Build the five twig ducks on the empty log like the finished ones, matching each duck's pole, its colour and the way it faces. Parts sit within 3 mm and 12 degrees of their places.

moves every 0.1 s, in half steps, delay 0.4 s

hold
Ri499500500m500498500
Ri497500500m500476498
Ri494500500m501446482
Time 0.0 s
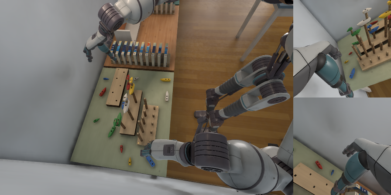C562 R422650394500600501400500506119t521486652i530630654m506630655e524611478 L501658271500600500600500494119t521513652i530370654m506370654e617667249

Ri493500499m502432454
Rm502450448
Rm502477461
hold
Rm501498492
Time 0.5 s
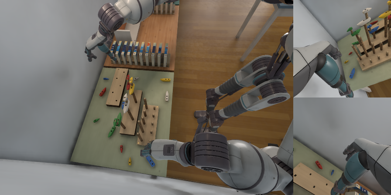C562 R422650394500600501400500506103t521486652i526629653m506591646e524611478 L501658271500600500600500494119t521513652i530370654m506370654e617667249

Ri499499500m500500494
Rt500503501i499496500 L500504500
Rt500507501i499493500m500500498 L500510500
Rt500510501i500493499 L502530500
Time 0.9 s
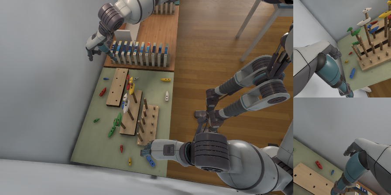C562 R422650394500600501400500506083t521486652i522625654m508555598e524611478 L501658271500600500600500494119t521513652i530370654m506370654e617667249

Rt500511501i500493499 L504554501
Rt500510500i500493499 L522580504
Rt500511500i500492500 L549596508
Rt500511500i500490497 L583606515
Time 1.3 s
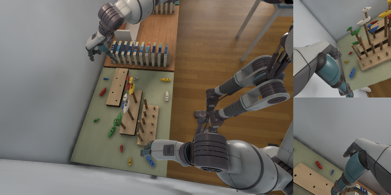C562 R422650394500600501400500506072t522493653i521616655m509554593e524611478 L501661271501600500600499494119t521513652i530370654m506370654e619668250

Rt500510499i501489491 L610608521e660508574
Rt500510494i502489486 L628608525e676494586
Rt502511487i503491484 L634610524e677474590
Rt502511482i502491489 L634608524e672456587
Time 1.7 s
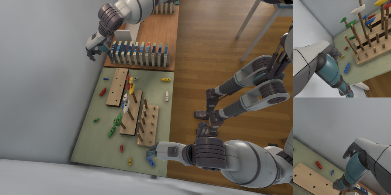C562 R422650394500600501400500506056t522504653i521608655m509554593e524611478 L508677272501600500600499494119t521513652i530370654m506370654e631670255

Rt502507485i501497494 L634610524e657444588
Rt501505491i501497498 L624610522e637438576
Rt500504497i500497500 L607608518e608426529
L577608514e566444506
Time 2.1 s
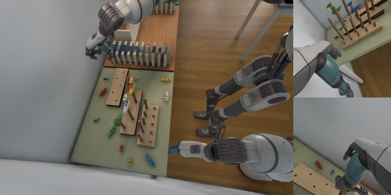C562 R422650394500600501400500506034t523519645i524593638m509554593e524611478 L534699277500600500600500494119t521514652i530370654m506370654e665669271

Rt500502500 L545610507
Rt500502500i500499500 L518600504
Rt500501500i500499500 L504586501
Rt500503499i500496499m500500498 L500562500
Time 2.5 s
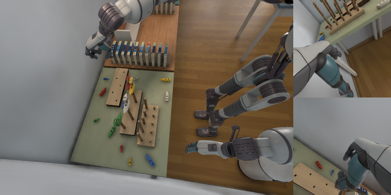C562 R422650394500600501400500506024t524526633i525588635m509554593e524611479 L560724281500600500600500494119t521514652i530370654m506370654e697653285

Rt500501500i500500499m499500500 L498536500
Rt500501500i500501500m499500500 L500514500
Rm500500501 L500504500
hold
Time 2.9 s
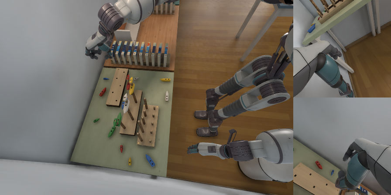C562 R422650394500600501400500506022t524528633i525587635m509554593e524611478 L563741282501600500600499494119t521514652i530370654m506370654e696655286

hold
B500499502
B502496511
B506489527
B511482544
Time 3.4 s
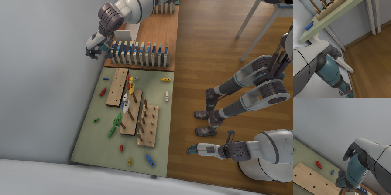C562 R422650394500600501400500506021t524529633i525587635m508554593e524611478 L563744282500600500600500494119t521514652i530370654m506370654e695656287

B515476558
B517473566
B517472569
B516474565
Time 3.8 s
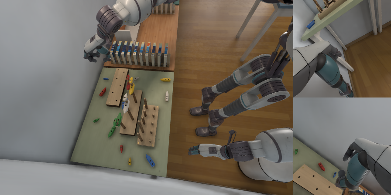C562 R420649386500600501400500501021t524529633i525587635m508554593e520611477 L566744281500600500600500499119t521514652i530370654m506370654e697656291

B514478555
B510483541
B505490523
hold
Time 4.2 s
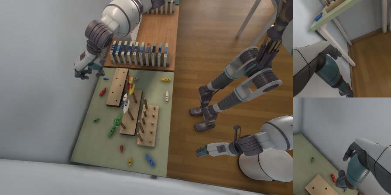C562 R414650355500600501402500480021t524529633i525587635m508554593e491611463 L579744283500600500598500520119t521514652i530370654m506370654e706656321

hold
hold
hold
hold
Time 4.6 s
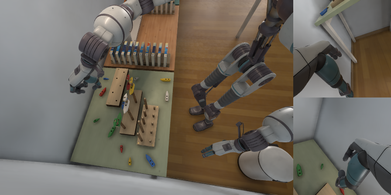C562 R413650343500600501404500472021t524529633i525587635m508554593e482611456 L583744284500600500596500528119t521514652i530370654m506370654e707656333

hold
hold
hold
hold
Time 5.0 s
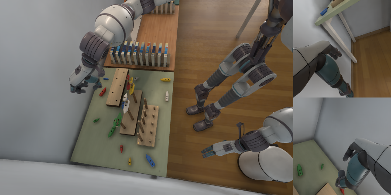C562 R414650343500600501404500472021t524529633i525587635m508554593e482611457 L584744283500600500596500527119t521514652i530370654m506370654e707656332

hold
R503506507499502496500
R511514517496506489500
R529528537488514471500
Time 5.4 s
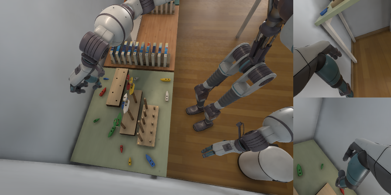C562 R414650343500600501404500472021t524529633i525587635m508554593e482611457 L584744284500600500596500527119t521514652i530370654m506370654e707656332

R549538557479522453500
R568540577472530437500
R580532586466536428500
R588512588465536421500
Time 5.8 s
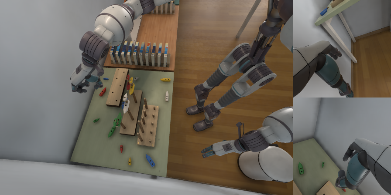C562 R417653346509600497403508477021t524529633i525587635m508554593e483613460 L584744283500600500596500528119t521514652i530370654m506370654e707656332

R588492586468536420500e554548585
R587468581468536420500
R586452579470534418500
R581428572472534419500
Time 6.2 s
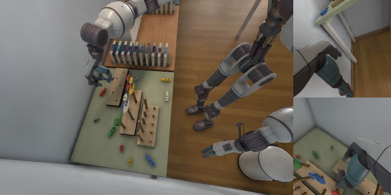C562 R432659359544586473410543491021t524529633i525587635m508554593e489620472 L584744284500600500596500527119t521514652i530370654m506370654e707656332

R577414563474534419500
R569402549476532417500
R562392535481532416500
R554390517487530416500
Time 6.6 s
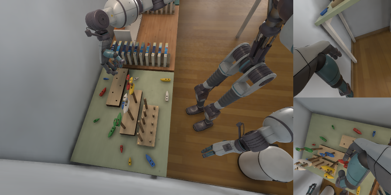C562 R453647375570537439450587496021t524529633i525587635m508554593e504629493 L584744284500600500596500528119t521514652i530370654m506370654e707656332

R545394499491526416500
R537402479495522417500
R532408464501520418500
R527414450505518419500
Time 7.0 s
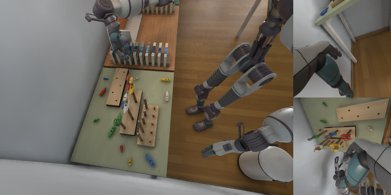C562 R465627382563495422496599490021t524529633i525587635m508554593e512631503 L584744284500600500596500527119t521514652i530370654m506370654e707656332

R521420439507516420500
R517426426507512418500
R516428415507510416500e477504465
R511432406510508414500e472504457
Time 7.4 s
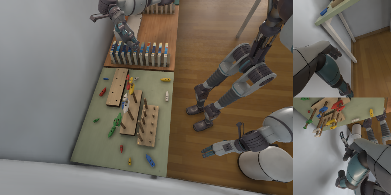C562 R472603375531463413554583484021t524529633i525587635m508554593e515633506 L584744284500600500596500528119t521514652i530370654m506370654e707656332

R509432400510506412500e470504449
R504436393509506408500
R499436387507506407500
R491444384507506407500
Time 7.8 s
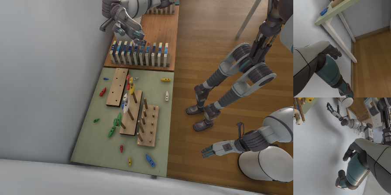C562 R474588358500460409590540482021t524529633i525587635m508554593e510633499 L584744284500600500596500528119t521514652i530370654m506370654e707656332

R484448382505506409500
R474458380505508409500
R466470380504512411500
R457486385506518413500
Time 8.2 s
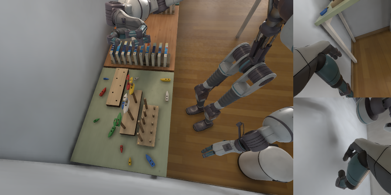C562 R473578338477472407597487480021t524529633i525587635m508554593e505634490 L584744284501600500596499528119t521514652i530370654m506370654e707656332

R449502389507522418500
R442520398508528422500
R438538405511532427500
R438560416516536432500
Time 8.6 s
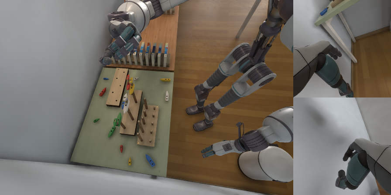C562 R466571314460496408569433473021t524529633i525587635m508554593e496631473 L584744284501600500596499528119t521514652i530370654m506370654e707656332

R438576426522538435500
R443592441529542441500
R450604455534544444500
R465616472542544447500e483464425
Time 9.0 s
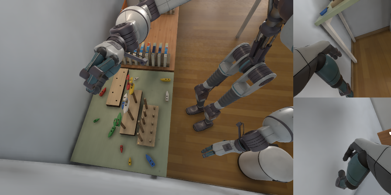C562 R451579292449532420512411457021t524529633i525587635m508554593e487624453 L584744284501600500596499528119t521514652i530370654m506370654e707656332

R476622487547542451500e485462425
R492620507553542454500e489460426
R506618520556540457500e494464423
R520602531557534463500
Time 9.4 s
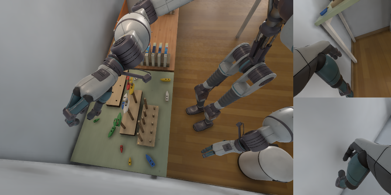C562 R441599284449563442469423444021t524529633i525587635m508554593e484619442 L584744284501600500596499528119t521514652i530370654m506370654e707656332

R526582534552528468500
R523548527537518479500
R515524515521510488500
R507508508
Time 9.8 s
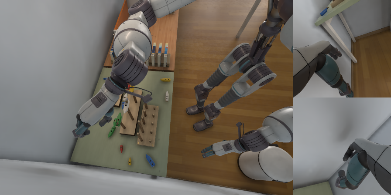C562 R441625287463591483433461437021t524529633i525587635m508554593e482613428 L584744284501600500596499528119t521514652i530370654m506370654e707656332

hold
hold
hold
R505500505
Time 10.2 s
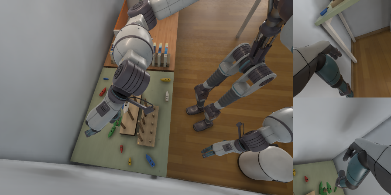C562 R445634293475597507422484439021t524529633i525587635m508554593e482610418 L584744284500600500596500528119t521514652i530370654m506370654e707656332

R513500515502502498500
R531502537504502499500
R551504560504504499500e497508546
R568516584505504497500e497518565
R580530598507506497500e503528572
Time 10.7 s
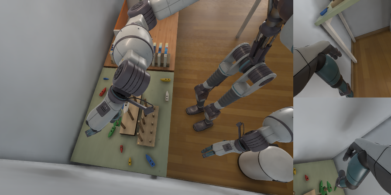C562 R446634293475597507422484439021t524529633i525587635m508554593e482610419 L584744284500600500596500528119t521514652i530370654m506370654e707656332

R585562603509506496500e513546576
R584584599509506496500e519552575
R572604585507506495500e524558570
R558608567507504497500e527556559
